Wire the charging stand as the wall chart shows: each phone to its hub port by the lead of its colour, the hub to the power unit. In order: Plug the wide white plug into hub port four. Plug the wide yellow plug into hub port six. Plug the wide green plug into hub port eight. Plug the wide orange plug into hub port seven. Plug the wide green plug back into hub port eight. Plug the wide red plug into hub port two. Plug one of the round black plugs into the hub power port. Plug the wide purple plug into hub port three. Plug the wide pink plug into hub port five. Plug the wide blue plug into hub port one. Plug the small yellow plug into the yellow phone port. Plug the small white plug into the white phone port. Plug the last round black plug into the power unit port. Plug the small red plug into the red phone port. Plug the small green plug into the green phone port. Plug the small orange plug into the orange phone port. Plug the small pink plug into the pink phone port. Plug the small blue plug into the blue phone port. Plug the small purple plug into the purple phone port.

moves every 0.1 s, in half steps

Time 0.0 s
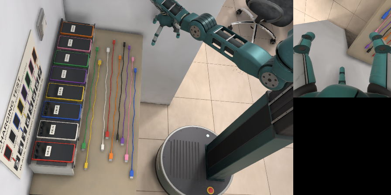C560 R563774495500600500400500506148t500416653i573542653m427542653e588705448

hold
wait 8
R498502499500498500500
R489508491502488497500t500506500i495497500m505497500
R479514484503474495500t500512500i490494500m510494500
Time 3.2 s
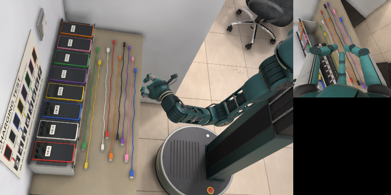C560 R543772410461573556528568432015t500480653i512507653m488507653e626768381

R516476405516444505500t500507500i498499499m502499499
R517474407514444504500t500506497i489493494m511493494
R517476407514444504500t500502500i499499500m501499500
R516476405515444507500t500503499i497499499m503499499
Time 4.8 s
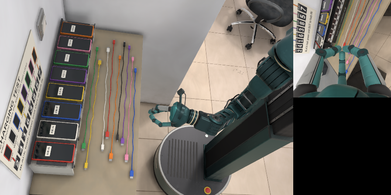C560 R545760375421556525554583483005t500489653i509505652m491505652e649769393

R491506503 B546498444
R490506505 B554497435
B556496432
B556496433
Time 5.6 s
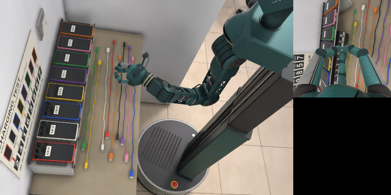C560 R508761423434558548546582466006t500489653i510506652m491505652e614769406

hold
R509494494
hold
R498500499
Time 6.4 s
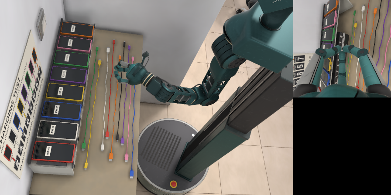C560 R509761423434557549546582466006t500489653i510506652m491505652e613769407

R501500498
R500512500e500512500
R499530502e500530500
R499544502e500542500
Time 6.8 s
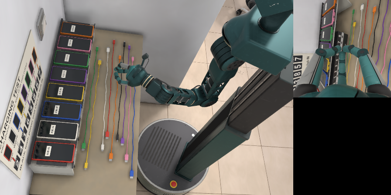C560 R509765423434557549546582466006t500489653i510506652m491505652e613772407

R500546500e500544500
R501542498e500542500
R500532500e498538499
hold
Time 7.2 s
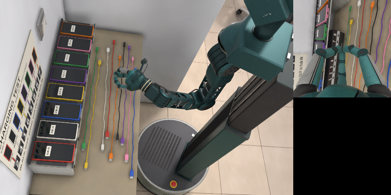C560 R509773423434557549546582466006t500489653i510506652m491505652e613781407

hold
R500500500
hold
hold
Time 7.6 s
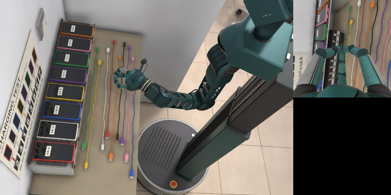C560 R509773423434557549546582466006t500489653i510506652m491505652e613782407

R493508519500512500500
R484518540500526500500
R474530562502540501500
R469536578502548501500
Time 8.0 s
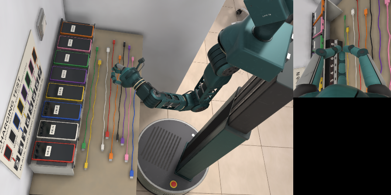C560 R505778433446556562537583457006t500489653i510506652m491505652e606782404

R468540586502554501500
R470540590503556502500
R472540591503554502500
R474542588503548502500
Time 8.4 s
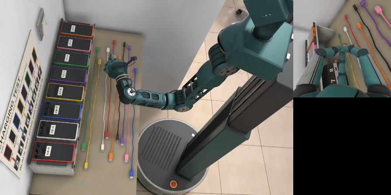C560 R500786453473554579517584448006t500489653i510506652m491505652e586781402

R477544580502542501500
R481544574503538499500
R487540561501528498500
R492538550498520499500
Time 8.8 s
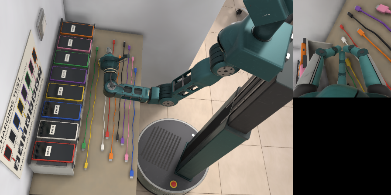C560 R497795468493553584504585447006t500489653i510506652m491505652e568775405

R497536538
R499530531
R501518517
hold
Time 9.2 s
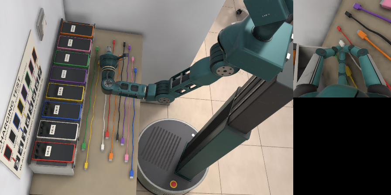C560 R497800473496554584502584446006t500489653i510506652m491505652e564773408

hold
hold
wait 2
R497500512500502500500t500495500i505503500m495503500
R495500523501504498500t500490500i508505500m491505500
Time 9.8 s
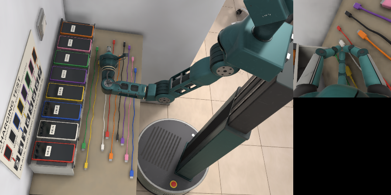C560 R496800474496554584502584446007t500488653i510506652m490506652e564773408

R496500528501506498500
R499500528
R500498526
R499500523
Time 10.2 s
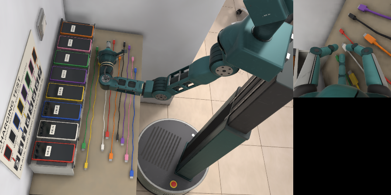C560 R496800480499554584502584446025t500479653i517510652m482510652e561771410

R500504519
R500508512
R500512507
R500514504
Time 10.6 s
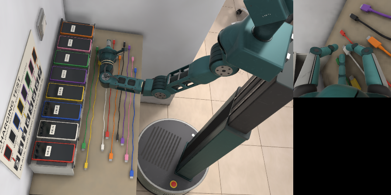C560 R496802483499554584502584446025t500479653i518510652m482511652e560771412

R499514502
R500512500
R500512500
R502516501
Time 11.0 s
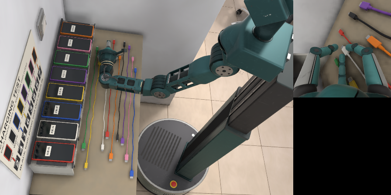C560 R496803483499553585501585447024t500479653i517510652m482510652e559770412

Ri501501501
Ri502501501m499501501
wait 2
R500516500t500506500i497499501m502499501
Rm503499501
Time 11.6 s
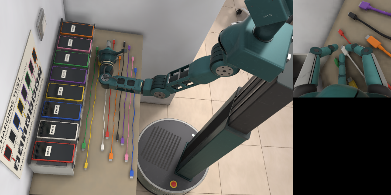C560 R496804483499553585501585447021t500480653i516509652m484509652e559770412

R499518502t500506500i497498501m503498501
R501518503t500502499i499499500m501499500
R501520503t500506497i492495496m507496496
Rt500511494i486492492m514492492
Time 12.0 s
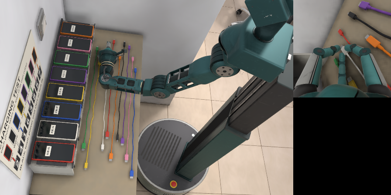C560 R496804483499553585501585447014t500486652i514508652m486508652e559770412

Rt500514493i481489489m518490489
Rt500510495m518490490
Rt500504498i482490490
hold
R501514503
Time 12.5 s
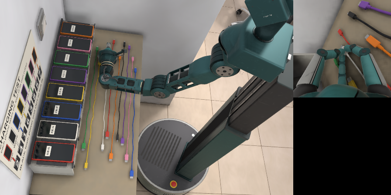C560 R496804483498553585501585447004t500499645i513507652m486508651e558770412

R501508503
R501504503
R501498503
R501494503
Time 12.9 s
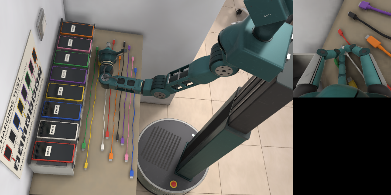C560 R496804483499554584502584446004t500499645i513507652m486508652e559770412

R502488501
R500474500
R501464498
R500472500
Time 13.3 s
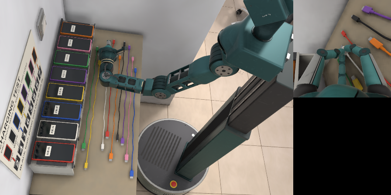C560 R496799483499554584501584446004t500499645i513507652m486508652e561771412

R500490500
hold
hold
R501492487500494500500
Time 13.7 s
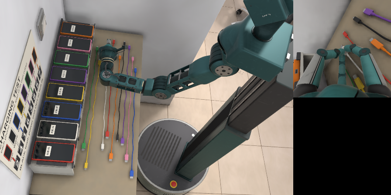C560 R496798483499554584502584446004t500499645i513507652m486508652e561771412

R502486471500486500500
R504480453500474500500
R505474441498464499500
R503472428497454498500
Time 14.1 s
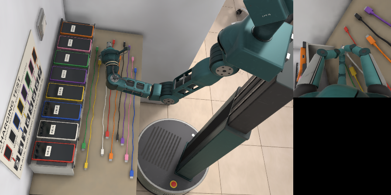C560 R496793474484554582511584447004t500499645i513507652m486508652e573777408

R498474418495448497500
R495480416495444497500
R493482415495442497500
R492486412495440497500
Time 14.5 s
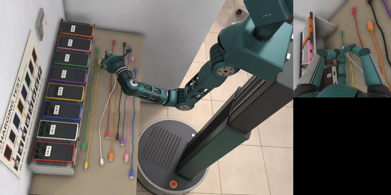C560 R494789456455558568534581453004t500499645i513507652m486508652e591782404

R489490410495442497500
R489496407497442498500
R489498403497440501500
R491500399498442503500
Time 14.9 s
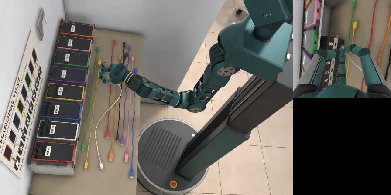C560 R492787435432561541553579470004t500499645i513507652m486508652e604782403

R491504399498446503500
R493506400498450506500
R493506403499454509500
R494508417496462509500
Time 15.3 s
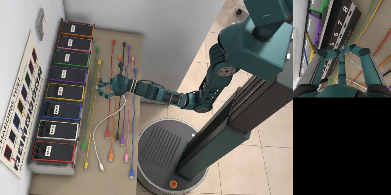C560 R490787413419557514557582491004t500499645i513507652m486508652e611782403

R492512435496472507500
R479520463497484505500
R469524485
R478518498
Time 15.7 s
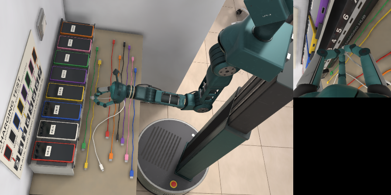C560 R486790403416554502554584497004t500499645i513507652m486508652e610782404

hold
hold
R500498500
hold
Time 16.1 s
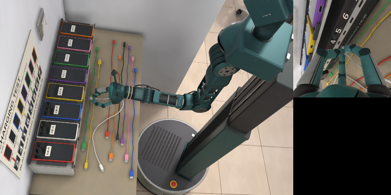C560 R485791403416554501554584496004t500499645i513507652m486508652e609782404

hold
hold
hold
R493500500
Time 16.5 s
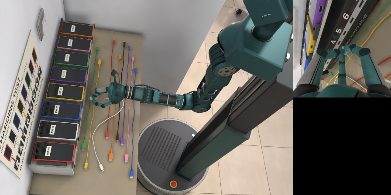C560 R485791403416554501554584496004t500499645i513507652m486508652e609782404

R483500501
R483500501
R487500501
R490500501
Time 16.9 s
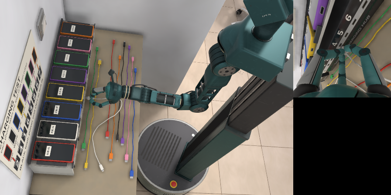C560 R482791403416554501554584496004t500499645i513507652m486508652e606782403

R493500500
R496500500
R494500501
R493500500
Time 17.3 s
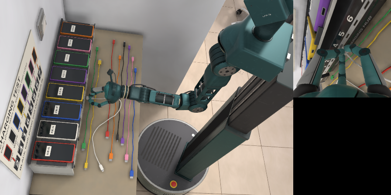C560 R481791403416554501554584496004t500499645i513507652m486508652e604782403

R493500500
hold
hold
R493502500
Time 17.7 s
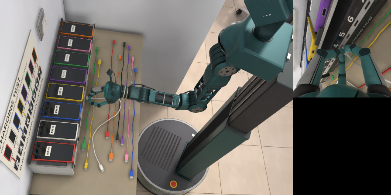C560 R480791403416554501554584496004t500499645i513507652m486508652e604782403

R491502499
R490502501
R487502501
R486500500
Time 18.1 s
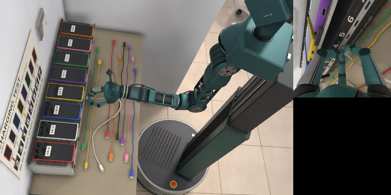C560 R480791403416554502554584496004t500499645i513507652m486508652e603782403

R483500501
R480502501
R478502500
R478504500
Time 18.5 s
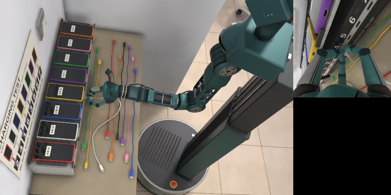C560 R478791403416554501554584496004t500499645i513507652m487508651e601782403

R483504501
hold
hold
R490502501
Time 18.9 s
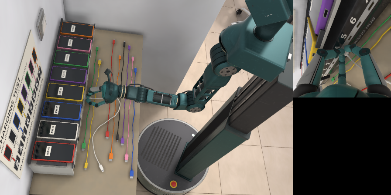C560 R478791403416554502554584496004t500499645i513507652m487508651e601782403

R493502500
R493502500
hold
hold
R494502501t500498502i484491491m516491492
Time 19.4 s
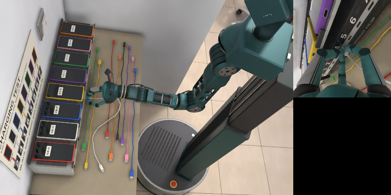C560 R478791403416554502554584496004t500499645i513507652m487508651e601782403

Rt500491504i492496495m508496496
R496502500t500483506i502501499m499501500
R497502501t500483505i505503500m496502500
Rt500488503i505503501m495503501
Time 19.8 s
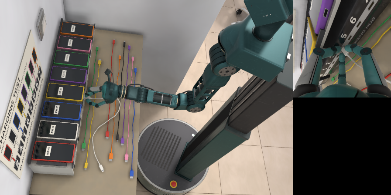C560 R478791403416554501554584496015t500488650i515509652m485509652e602782403

Rt500490503
R500494500t500489504
R503488499t500488504i500500501m499500500
R507482500t500488505i499500500
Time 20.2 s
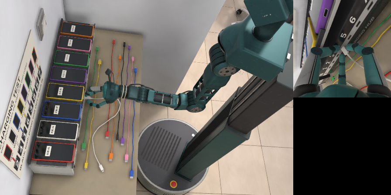C560 R479791403416554501554584496024t500483650i519511653m481511653e602782403

R509478501t500489504m501500500
R512478500t500491504
R513482499
R510490499t500503499
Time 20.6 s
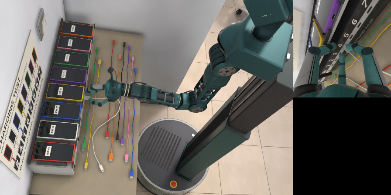C560 R481786403416554501554584496030t500472655i518510653m482511652e604782403

Rt500506498
Rt500506498
hold
hold
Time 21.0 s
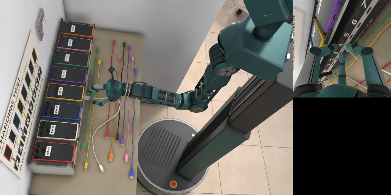C560 R482786403416554501554584496026t500478653i518510653m482510652e605782403

R516498515502506497500t500506500i495497500m504498500
R535496534505514492500
R546492554506526490500t500506500m504497500
R546490565505536489500t500506500i495497500m505497500
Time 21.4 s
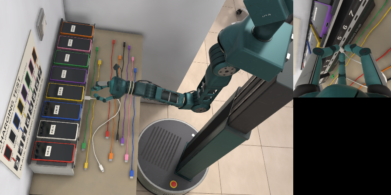C560 R488785410419558511558581493016t500484653i514508653m485509653e609782404

R538488574504544491500
R527490579505550492500t500503498i496498498m503498498
R518492578505554496500t500509496i490494495m510494495
R511494576503558499500t500501500i499500500m502499500
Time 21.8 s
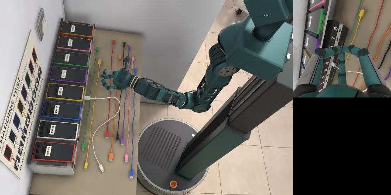C560 R495784427432562539557579475004t500490651i508505651m491505651e607782404

R504498572502560504500t500499501
R498506565503562507500m498501502
R491518558505562508500
R484526551505560508500
